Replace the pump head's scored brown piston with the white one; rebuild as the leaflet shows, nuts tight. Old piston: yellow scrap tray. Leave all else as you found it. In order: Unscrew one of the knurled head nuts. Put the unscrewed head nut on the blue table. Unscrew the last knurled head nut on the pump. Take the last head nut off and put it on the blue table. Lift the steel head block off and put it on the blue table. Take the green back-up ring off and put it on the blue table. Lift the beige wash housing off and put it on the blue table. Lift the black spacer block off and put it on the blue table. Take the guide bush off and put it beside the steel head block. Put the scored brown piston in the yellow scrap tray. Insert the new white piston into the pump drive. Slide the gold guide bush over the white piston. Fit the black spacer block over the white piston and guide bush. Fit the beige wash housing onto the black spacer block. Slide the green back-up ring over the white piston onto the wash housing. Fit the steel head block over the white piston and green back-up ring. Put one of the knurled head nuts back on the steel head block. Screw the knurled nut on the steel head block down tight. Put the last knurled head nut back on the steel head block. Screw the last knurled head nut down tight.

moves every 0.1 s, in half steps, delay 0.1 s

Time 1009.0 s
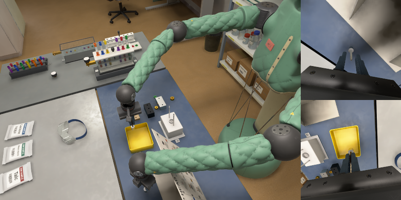C547 R464736425501600500406501467005e533664531 L480754351500600500576500435028e602658349

R502540502e513540461
R502514502e511528463
R502500504
hold
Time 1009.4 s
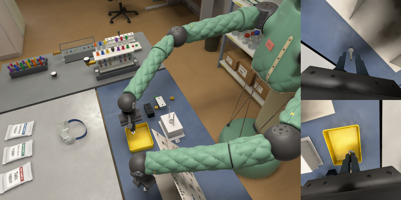C547 R463744424500600500406500467005e533667531 L480754351500600500576500435028e603658349

hold
R502496502 L500496504500500500472
hold
L502496502
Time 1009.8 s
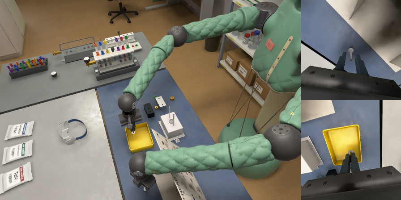C547 R463744424500600500406500467005e533667531 L480754352500600500576500435022e602658349

hold
hold
hold
R502506504 L502486502500498500500
R502524504 L502470502500496500500e479506520
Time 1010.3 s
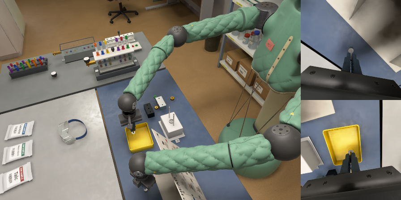C547 R463744424500600500406500467005e533667530 L480754351500600500576500435005e602658349

R502540504 L502444502500492500500e485488517
R504548504 L502416504500484500500e487476515
R504544504 L502392504500478500500e493468513
R502528504 L503380508500476500500e487462515
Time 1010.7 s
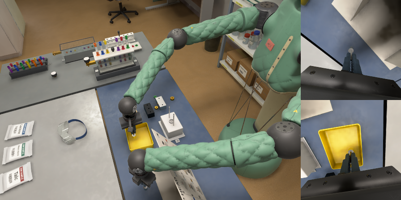C547 R463752424500600500406500467005e533671530 L480745351500600500580500440004e604652348

R502514502 L501378516500476500500e489464517
L502382524500474500500e484464521
L501386538500474500500e482460525
L500392558500474500500e478458530
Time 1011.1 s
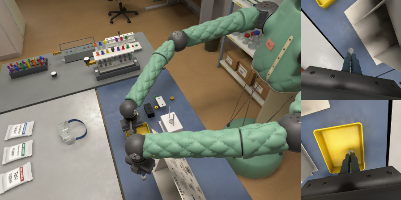C547 R464756425500600500406500467005e534673529 L480718355500600500590500457004e607637348

L500410580500474500500
L501434596500474498500
L502456610500474498500e465486539
L505476616500474500500e463484541
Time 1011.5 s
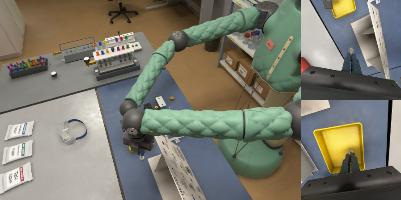C547 R463756425500600500406500467005e534673529 L480703368500600500596500472004e606630351

L511490621500474500500e465490539
L521496619500474500500e469492535
L533496616500474500500e474494528
L545496611500474500500e482492521
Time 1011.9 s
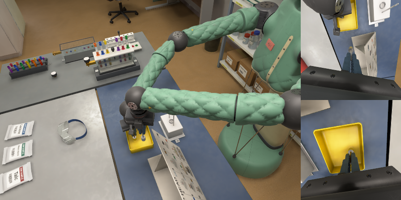C547 R463756425500600500406500467005e534673528 L482701392500600500600500491004e603624356

L554496608502474500500e487490517
L564496603502474500500e493484515
L574498599500474500500e497486510
L579496592500474500500e499486508
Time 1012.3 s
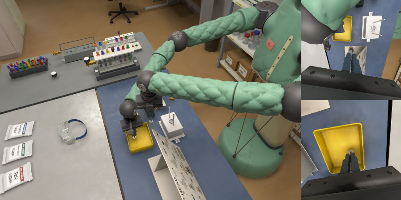C547 R463756424500600500406500467005e534673528 L492701414500600500600500509004e604619357

L583498588502474498500e499486508
L583500586502474498500e497486510
L574516575500480498500e491498511
L559538560500488500500e483512511
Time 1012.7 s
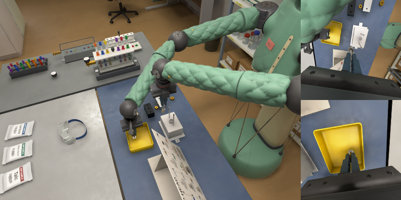C547 R463756424500600500406500467005e534673528 L508701432500600500596500527004e607613358

L539560539500494500500e477528510
L517572519e471540508
L507580508e468550506
L502580502e468552506
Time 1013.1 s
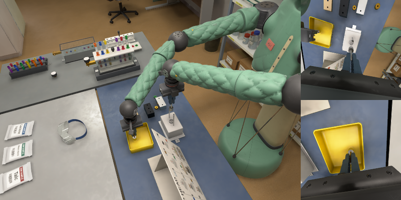C547 R463756424500600500406500467005e534674528 L517712440500600500594500533004e605615359

L502572502e471548508
L500560502e475542508
L500538502
L502518502
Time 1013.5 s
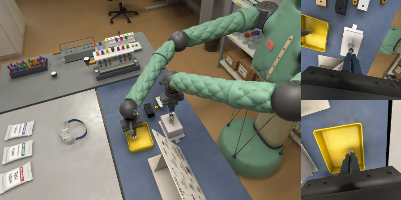C547 R463756424500600500406500467005e534673528 L517728440500600500594500533004e601621360

hold
hold
hold
R504496504
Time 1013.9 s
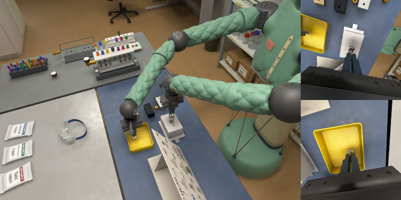C547 R463756424500600500406500467005e534673528 L517730440500600500594500533004e600623360

hold
R502496504
hold
R504496504
hold
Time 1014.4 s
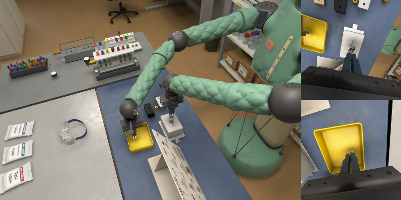C547 R464756425500600500406500467005e534673528 L517730440500600500594500533004e600623360

hold
hold
hold
R502496502500500500531
hold
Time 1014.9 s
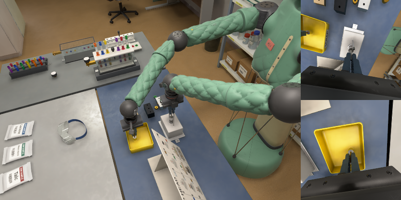C547 R464756425500600500406500467005e534673529 L517730440500600500594500533004e600623360

hold
hold
R502486504500506500500
R500466504500516500500
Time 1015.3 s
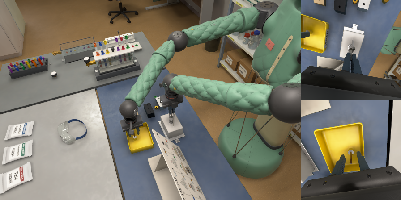C547 R464756425500600500406500467036e534673529 L517730440500600500594500533004e600623360

R499452514500528500500
R500448532500536500500
R500458554500538500500
R497470568500538500500e492488547
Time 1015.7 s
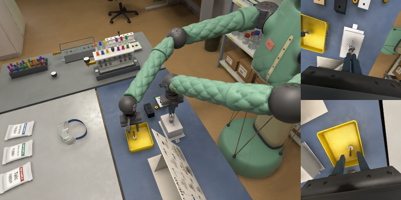C547 R464748427500600500401500484036e533669533 L517730440500600500594500533004e600623360

R498484576500540500500
R500492576500538500500
R502496578500538500500
R504496578500538500500e494506555
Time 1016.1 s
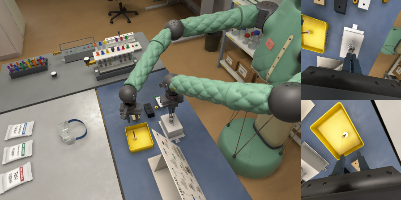C547 R463745441500600500401500511036e530665548 L517730440500600500594500533004e600623360

R510496577500540500500e496500556
R518496577500540500500e499498560
R530496572500538498500
R539498567500538498500
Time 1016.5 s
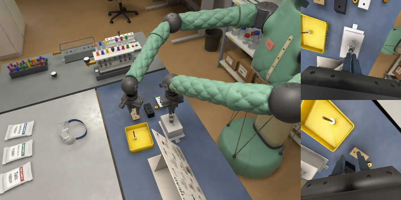C547 R464744457499600500408499538036e529662565 L517730440500600500594500533004e600623359

R547498561500538500500
R554496554500538500500
R562496547500538498500e506500550 Le488516507
R566498543500540498500e505500544
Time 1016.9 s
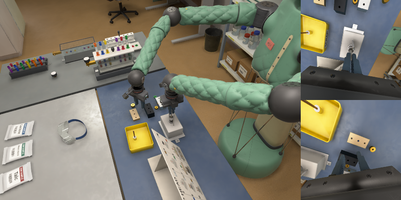C547 R473745469499600500421500561036e529661581 L517730441500600500594500533004e600623359

R565502539500538500500e507502542
R567508539500538500500e507506538
R565520537500538498500e507516534
R557530532500540498500e506522528
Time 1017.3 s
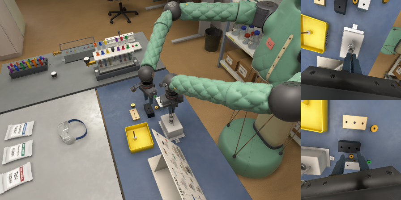C547 R486746478499600500441500581036e531658593 L517730441500600500594500533004e600623359

R544538525500536500500e501524514
R527546514500530500500
R512534505500520500500
R504518502
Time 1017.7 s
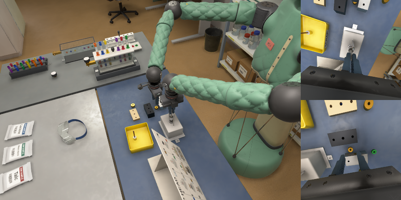C547 R495753483500600500463500593036e533661599 L517730441500600500594500533004e600623359

R502500500500502500500
hold
hold
hold
R502496500
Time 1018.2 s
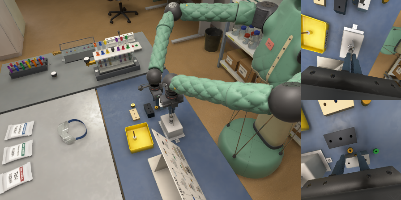C547 R495756483500600500467500594036e533663599 L517730441500600500594500533004e600623359

R502496498
hold
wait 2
R502512498 L504504498
R500530498 L504512498
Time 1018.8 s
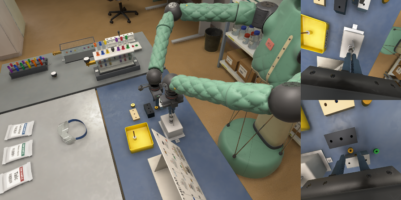C547 R495756483500600500467500594036e533663598 L517730441500600500594500533004e600623359

R500544498 L504516498
R498546498e496534476 L502516500
R500538498500500500500e496528478 L502516500
R502526500e496522480 L502514502
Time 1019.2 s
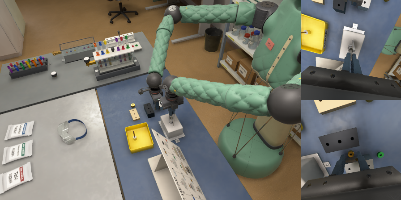C547 R495764482500600500467500594036e532667597 L517734440500600500594500533004e600625359

R504514500 L504508500
hold
hold
hold
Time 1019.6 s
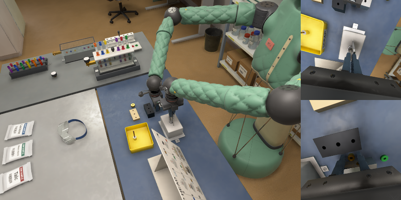C547 R495768482500600500467500594036e532669595 L517736440500600500594500533005e599626359

R502496502500500500481 L502500500500500500524
hold
hold
hold
hold
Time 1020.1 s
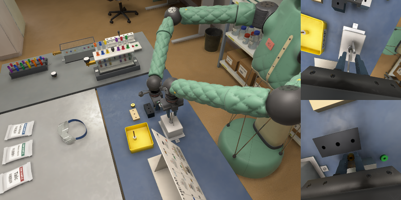C547 R495768482500600500467500594020e532669596 L517736440500600500594500533028e599626359

R502498500
R502488500500498500500 L502482502
R502472500500490500500 L502460502
R502452500500480500500 L504430498e506478504
